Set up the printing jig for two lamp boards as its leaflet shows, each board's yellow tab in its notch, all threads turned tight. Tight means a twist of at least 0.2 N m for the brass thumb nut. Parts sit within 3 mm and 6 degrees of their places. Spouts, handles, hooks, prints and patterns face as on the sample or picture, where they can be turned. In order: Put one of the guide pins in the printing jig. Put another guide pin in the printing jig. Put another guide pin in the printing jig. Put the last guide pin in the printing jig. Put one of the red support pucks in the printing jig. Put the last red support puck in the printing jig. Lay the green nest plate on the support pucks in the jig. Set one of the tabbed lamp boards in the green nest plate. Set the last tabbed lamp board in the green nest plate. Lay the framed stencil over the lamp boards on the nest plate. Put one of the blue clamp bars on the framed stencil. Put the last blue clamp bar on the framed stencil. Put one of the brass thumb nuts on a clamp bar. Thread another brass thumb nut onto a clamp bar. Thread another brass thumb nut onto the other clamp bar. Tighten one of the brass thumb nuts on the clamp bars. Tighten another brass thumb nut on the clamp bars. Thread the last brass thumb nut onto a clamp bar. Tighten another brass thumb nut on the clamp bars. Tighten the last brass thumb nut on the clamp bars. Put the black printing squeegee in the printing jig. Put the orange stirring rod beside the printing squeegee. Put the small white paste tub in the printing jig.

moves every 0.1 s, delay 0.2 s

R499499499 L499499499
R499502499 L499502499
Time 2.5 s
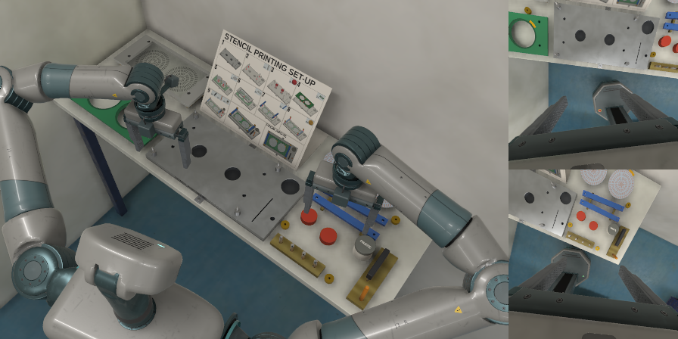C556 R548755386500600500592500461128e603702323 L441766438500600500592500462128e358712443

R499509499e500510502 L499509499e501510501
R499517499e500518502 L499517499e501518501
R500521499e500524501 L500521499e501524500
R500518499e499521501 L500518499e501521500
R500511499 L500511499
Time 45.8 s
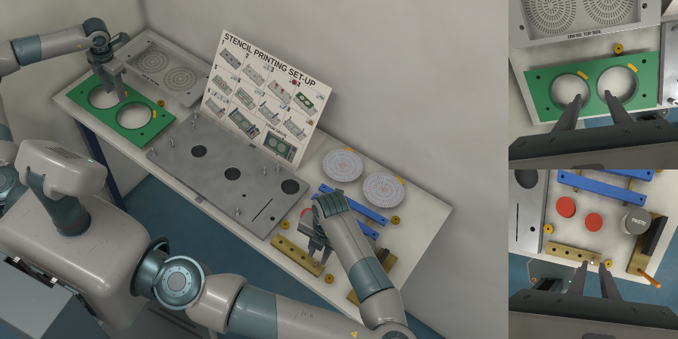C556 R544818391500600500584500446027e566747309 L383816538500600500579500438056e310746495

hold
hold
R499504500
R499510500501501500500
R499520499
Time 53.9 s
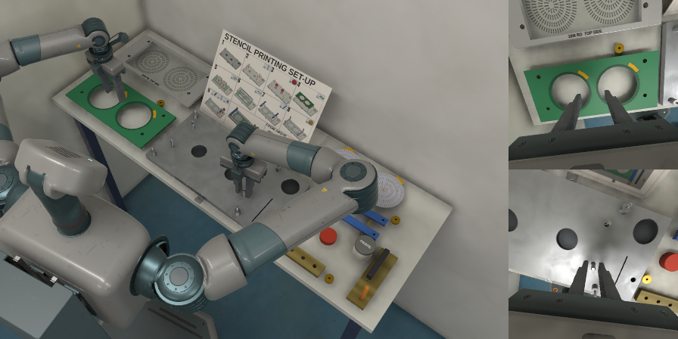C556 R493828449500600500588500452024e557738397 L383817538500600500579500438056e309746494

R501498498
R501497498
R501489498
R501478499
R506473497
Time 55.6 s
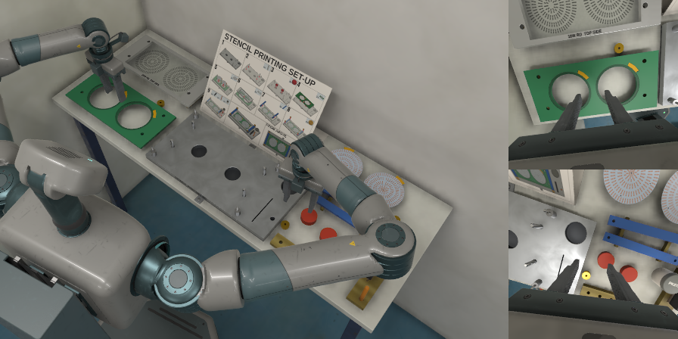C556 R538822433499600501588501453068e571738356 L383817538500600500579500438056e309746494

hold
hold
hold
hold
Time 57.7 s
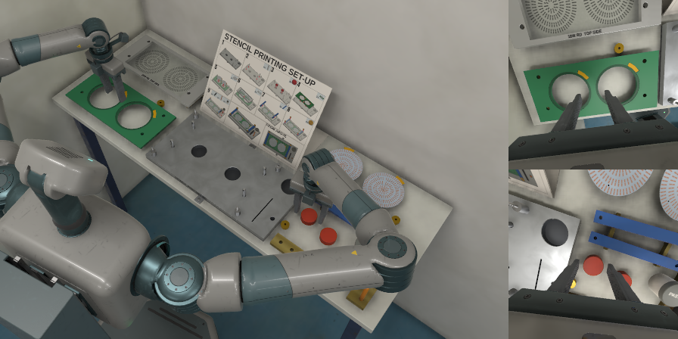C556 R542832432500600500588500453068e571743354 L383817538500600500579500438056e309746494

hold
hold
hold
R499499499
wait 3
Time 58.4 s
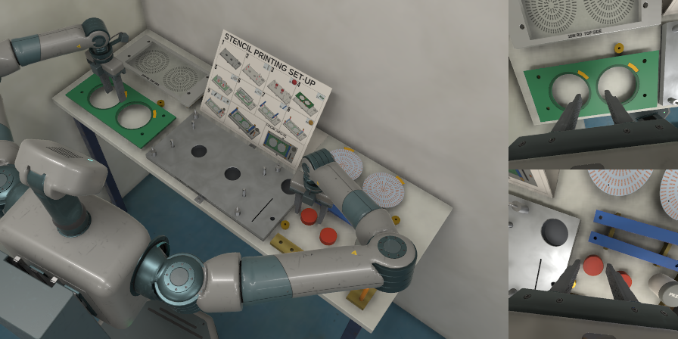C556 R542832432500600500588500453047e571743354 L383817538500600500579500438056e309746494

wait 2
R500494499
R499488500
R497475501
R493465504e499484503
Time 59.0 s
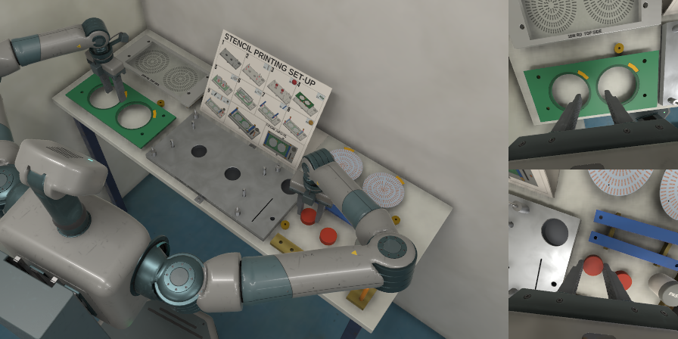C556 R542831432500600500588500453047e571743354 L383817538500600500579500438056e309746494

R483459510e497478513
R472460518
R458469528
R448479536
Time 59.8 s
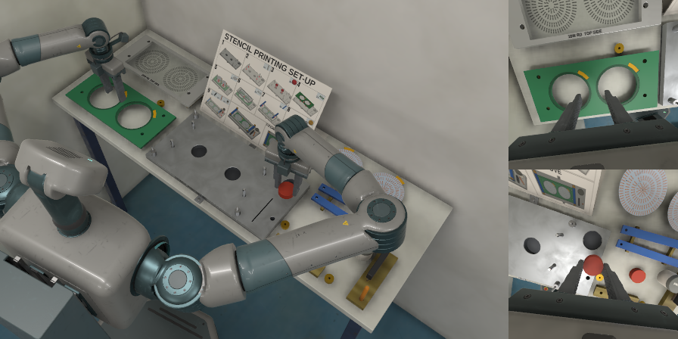C556 R519814447501600500588499453047e565732377 L383817538500600500579500438056e310746494

R436499543e466496567
R436499543e462496565
R436499543e458498563
R436499542e455499560
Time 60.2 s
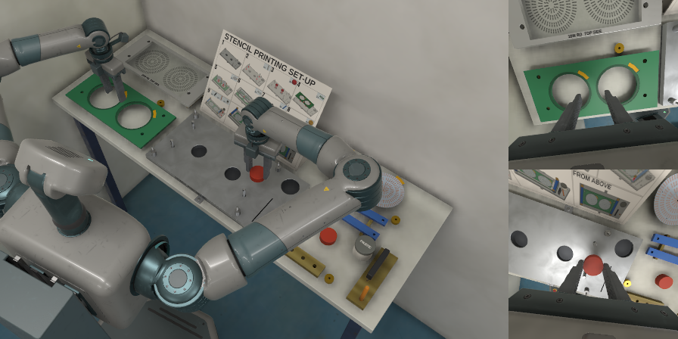C556 R498814462500600500588499453047e554730400 L383817538500600500579500438056e309746494

R437499542
R437500542
R438506541
R441512539
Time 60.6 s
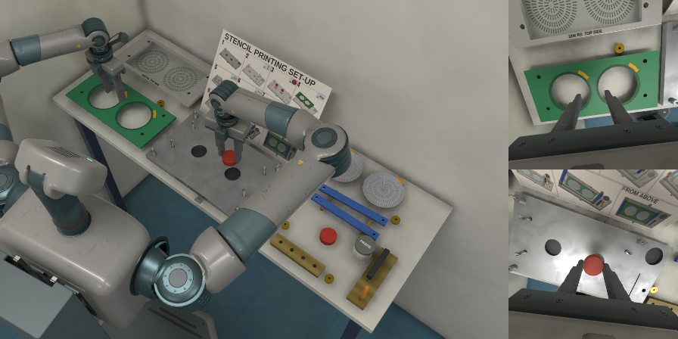C556 R474814478500600499588499453047e538730420 L382817538500600500579500438056e309746494

R449521534
R460527527
R474525517e473517520
R486519509
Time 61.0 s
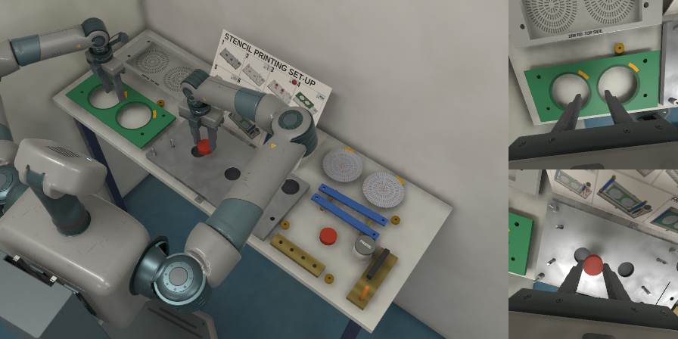C556 R457821489500600499588499453047e521735434 L382817539500600500579500438056e309746494

R495510503
hold
hold
hold
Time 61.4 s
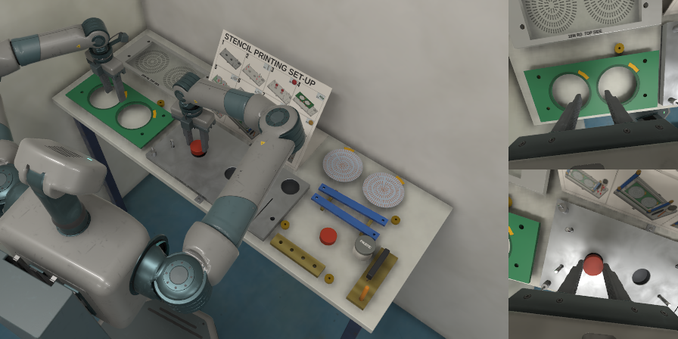C556 R455825491500600500588500453047e517738437 L383817538500600500579500438056e309746494

hold
hold
hold
R502499498
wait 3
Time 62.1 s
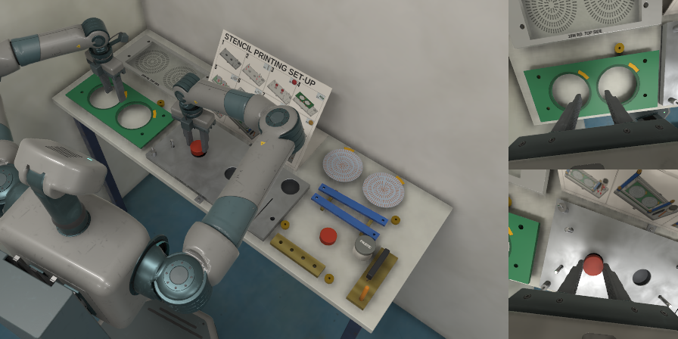C556 R455825491500600500588500453047e518738436 L382817538500600500579500438056e309746494

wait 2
R500501499
R500502499
R500504499
R500505499
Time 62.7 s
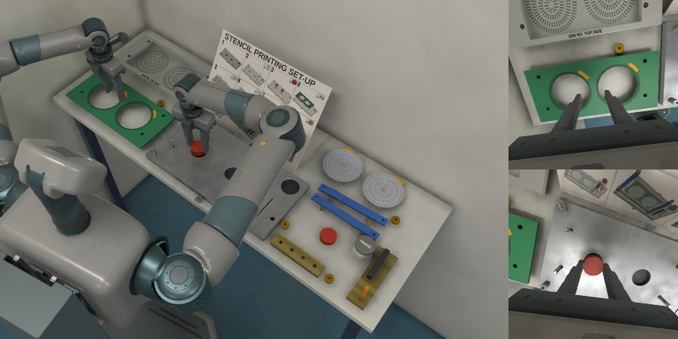C556 R455826491500600500588500453047e518738436 L382817538500600500579500438056e309746494

R500505499
R501505499
R501505499
R501505498
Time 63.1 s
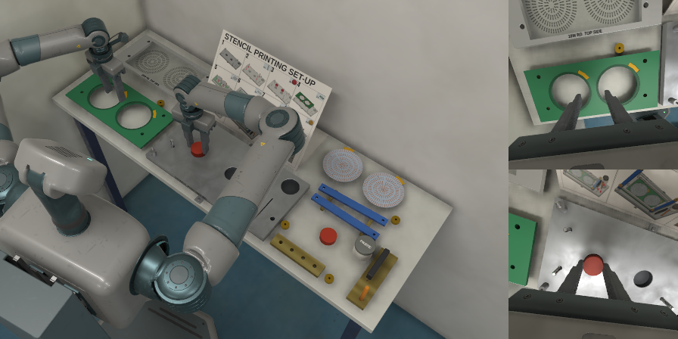C556 R455828491500600500588500453047e517739437 L382817538500600500579500438056e309746494

R500505498
R500505498
R500506499
R500505499
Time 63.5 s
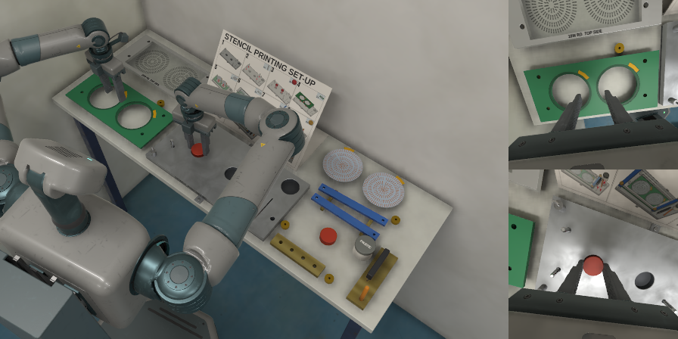C556 R455830491500600500588500453047e517741437 L382817538500600500579500438056e309746494

hold
hold
R500499499
hold
hold
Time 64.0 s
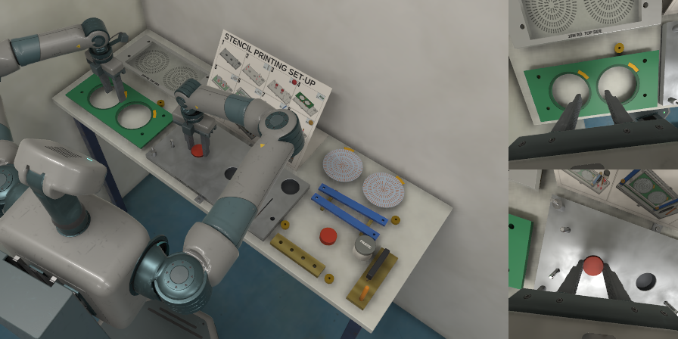C556 R455831491500600500588500453047e517741437 L382817538500600500579500438056e309746494

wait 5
R500499499500500500518
hold
hold
R501496498
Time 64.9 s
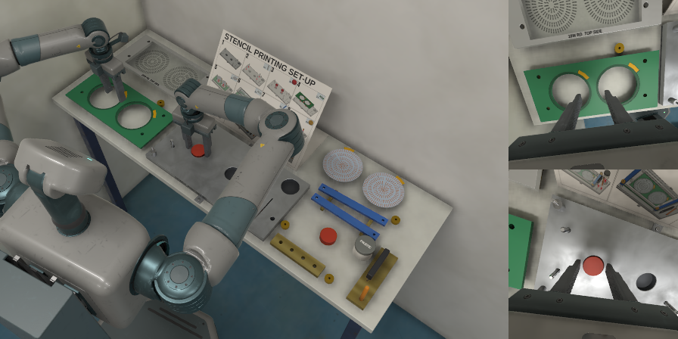C556 R455831491500600500588500453065e517741437 L382817538500600500579500438056e309746494

R501491497
R506481494
R513469489
R526465480
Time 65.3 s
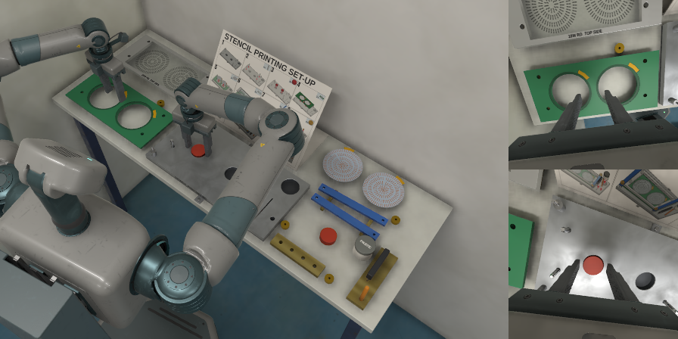C556 R455829491500600500588500453065e518740437 L382817538500600500579500438056e309746494

R539470469
R551480459
R559489453500500501500e555492452
R563496450e555496447
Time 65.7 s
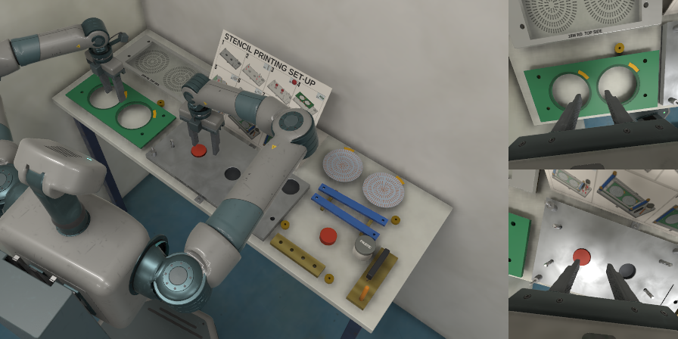C556 R466819483500600501588500453065e530733428 L382817538500600500579500438056e309746494

R565499449e553497442
R565500449
R565499448499500500503
R565499448
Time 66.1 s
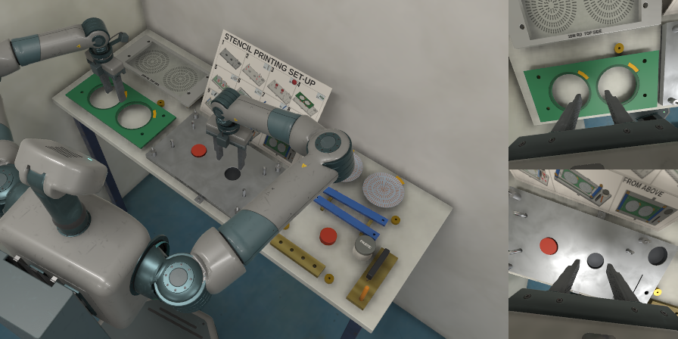C556 R491818465499600501588501453065e549732408 L382817538500600500579500438056e309746494

R565499448e537503431
R565500449e533504428
R565499449500500499500e528504426
R565500449e524508424
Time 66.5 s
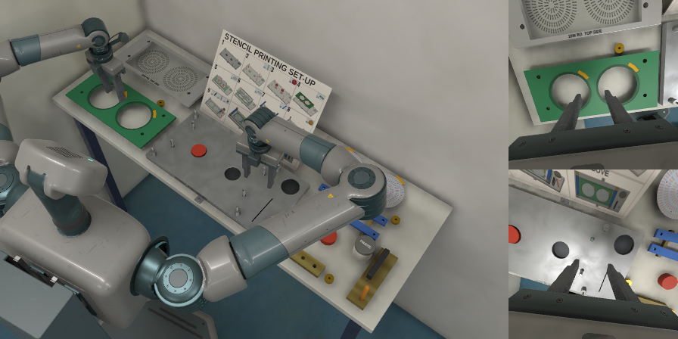C556 R510818450499600501588501453068e563733384 L383817538500600500579500438056e309746494

R565499448e519509423
R564501449e514513425
R564504449e509514427
R561509451e504514435
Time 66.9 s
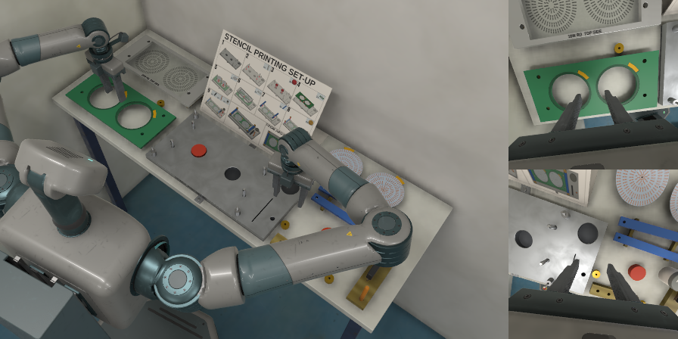C556 R532818433499600501588501453068e570736358 L383817538500600500579500438056e309746494

R556513455
R545514464
R532511474
R519507484
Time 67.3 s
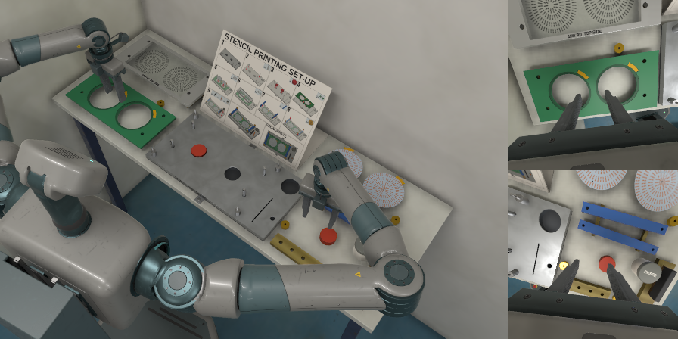C556 R552822417499600501588501453068e571741336 L383816538500600500579500438056e309746494

R509503492
hold
hold
hold
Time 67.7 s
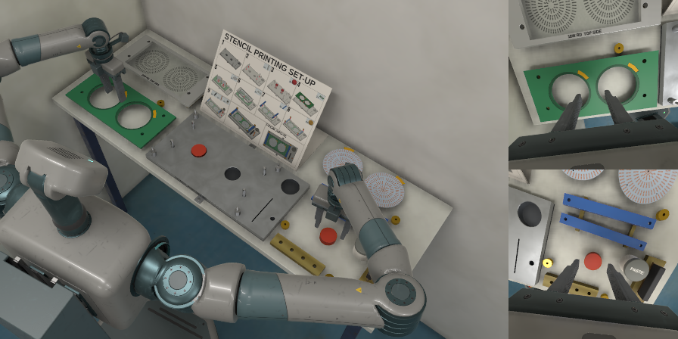C556 R556824415500600501588501453068e571743331 L383817538500600500579500438056e310746494

hold
hold
R498499500
R498499501
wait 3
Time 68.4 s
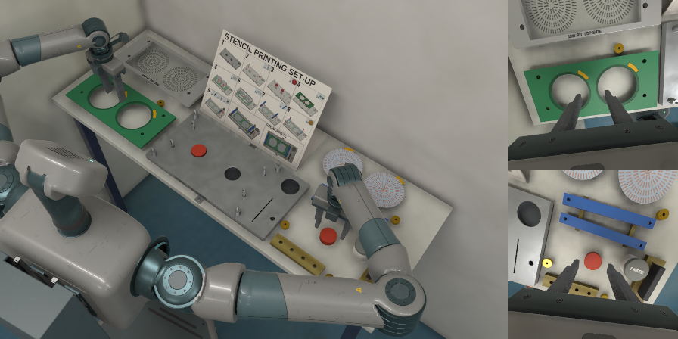C556 R556824415500600501588501453068e571743332 L383817538500600500579500438056e310746494

R499500499
R499503499
R499507499
R499515499
R500520499499500500500
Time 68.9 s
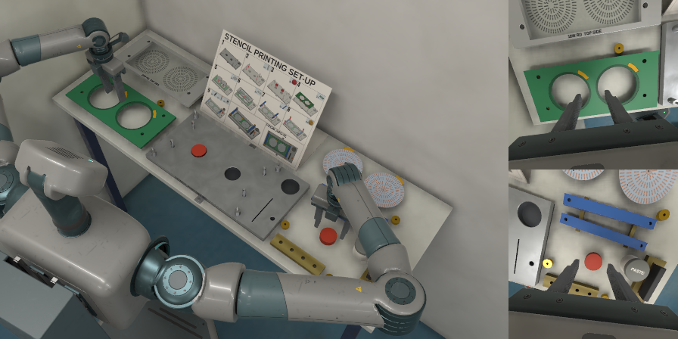C556 R556824415500600501588501453068e571743332 L383817538500600500579500438056e310746494

R500520499
R500515499
R499508499
hold
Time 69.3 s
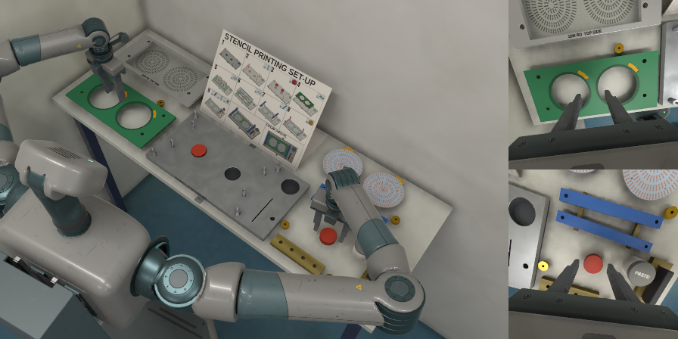C556 R556831415500600500588500453068e571745334 L383817538500600500579500438056e310746494

hold
hold
R500500499500500500473
hold
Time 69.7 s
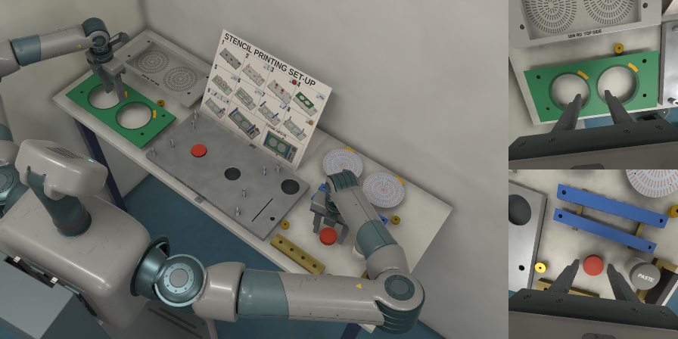C556 R556832415500600500588500453068e571745334 L383817538500600500579500438056e310746494

hold
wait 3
R499493499 L500502499
R499486499 L500507499
R498473500 L500515499
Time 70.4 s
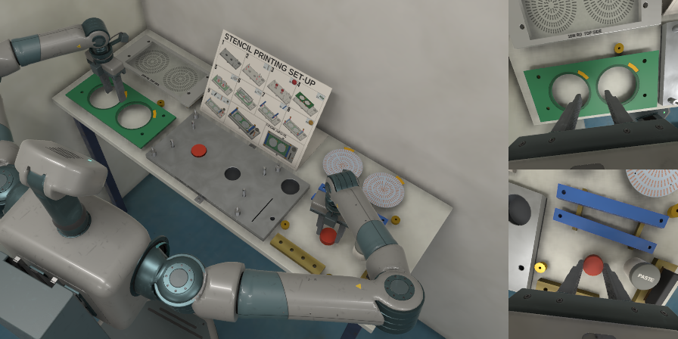C556 R556832415500600500588500453047e571745333 L383817538500600500579500438056e310746494

R496462502e499486502 L500523499
R488457508 L500527499
R478459516 L500529499
R464470527 L500523500
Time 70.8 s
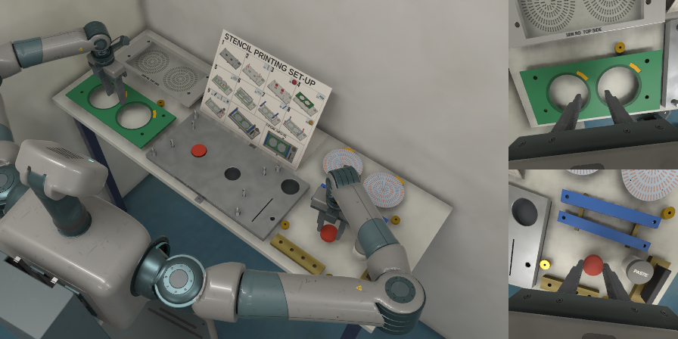C556 R555824415500600500588500453047e571742333 L383822538500600500579500438056e310749495

R452481536 L500517500
R441491543
R436496546e494486573 L500503499500500499465
R434499547e489486577 L499500499
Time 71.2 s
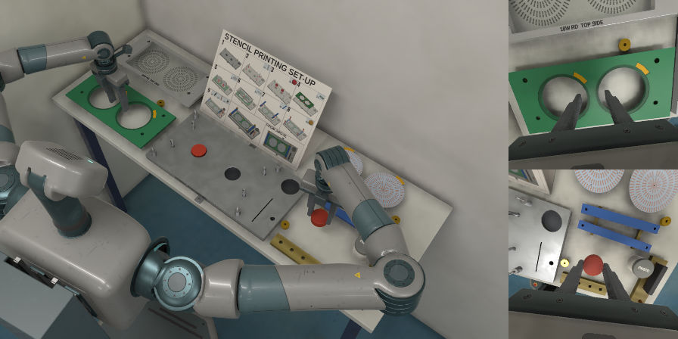C556 R543814425500600499588500453047e571736348 L383830538500600500579500438056e310752495

R434499548e484487578
R434500548e479490578
R434499548e473493579
R434499548e469494576 L499499499500500500500
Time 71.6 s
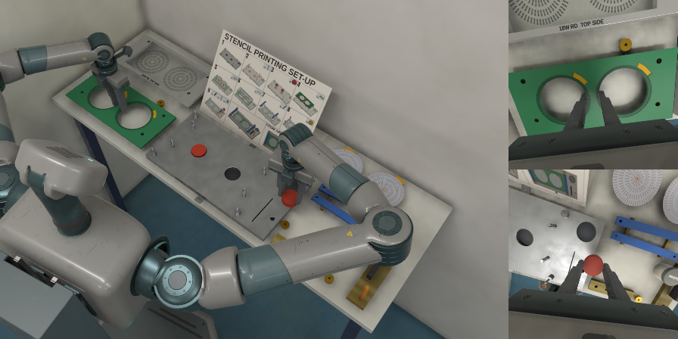C556 R519814443500600499588499453047e566732374 L383830538500600500579500438030e310752495

R434499547e464496574
R437504545e462500569
R443510541e462505562
R454520533
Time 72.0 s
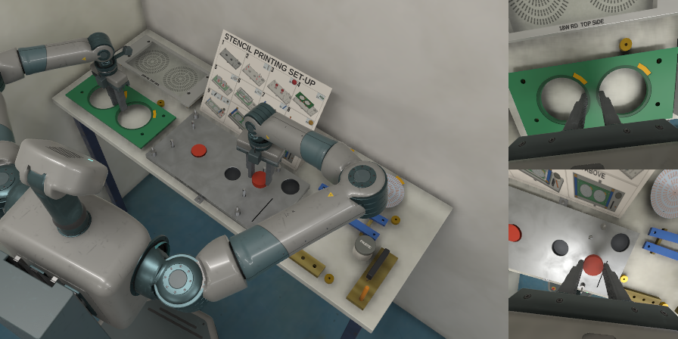C556 R497814459500600499588499453047e554730399 L383830538500600500579500438030e310752495

R467527524
R481527513 L501499498
R492521506
R498512501
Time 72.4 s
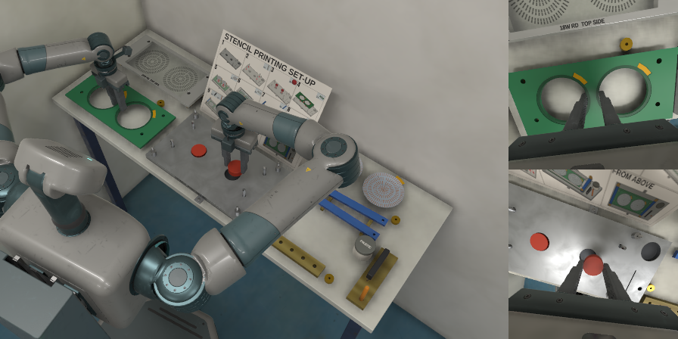C556 R484822468500600499588500453047e545734413 L383830539500600500579500438030e310751495

R500505499
hold
hold
hold
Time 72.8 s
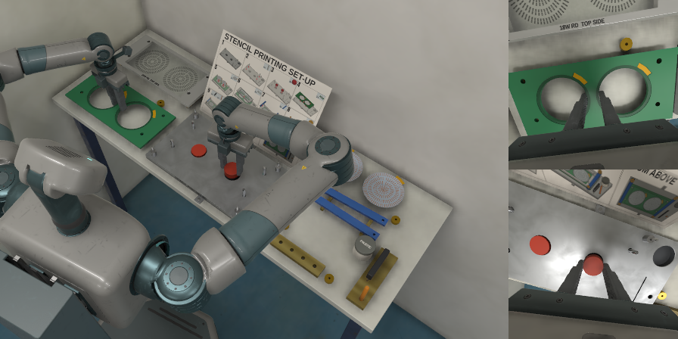C556 R483825469500600500588500453047e545736414 L383830538500600500579500438030e310751495

hold
hold
R502499498
hold
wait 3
